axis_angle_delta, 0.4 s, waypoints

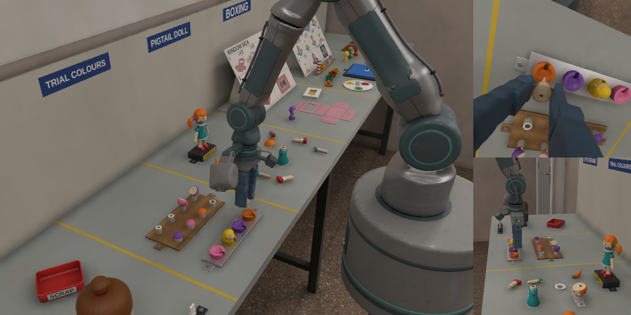R 446 88 65, 0 12 -99, 3 99 12, 27. Base. Camera 51 932 760, 37 -77 -51, -90 -43 -1

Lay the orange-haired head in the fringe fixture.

position: -1.6 0.1 -2.0; rotation: 0.48 -0.82 0.29 0.3; gripper: 2.3
base: 0.0 0.0 0.0
